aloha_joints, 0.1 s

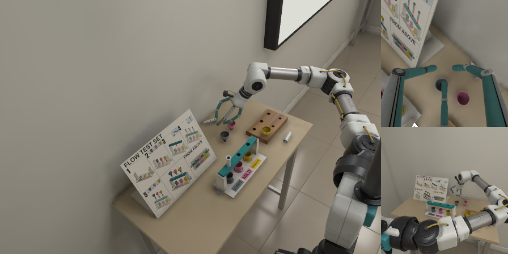R joints 102 64 -86 96 -89 66 -66, 663 -245 156, 50 26 -82, 22 -96 -17, 42, tips 0 -27 200, 24 14 200, -24 14 199. Torso joints 299. Base. Camera 107 629 1133, 47 -54 -69, -82 -57 -11
[1.781, 1.117, -1.498, 1.684, -1.558, 1.156, -1.159, 0.24, 0.000, -0.027, 0.200, 0.024, 0.014, 0.200, -0.024, 0.014, 0.199, 0.299, 0.000, 0.000, 0.000]

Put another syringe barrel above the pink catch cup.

[1.683, 1.077, -1.474, 1.350, -1.339, 1.127, -1.099, 0.24, 0.000, -0.028, 0.200, 0.024, 0.013, 0.200, -0.024, 0.014, 0.200, 0.299, 0.000, 0.000, 0.000]
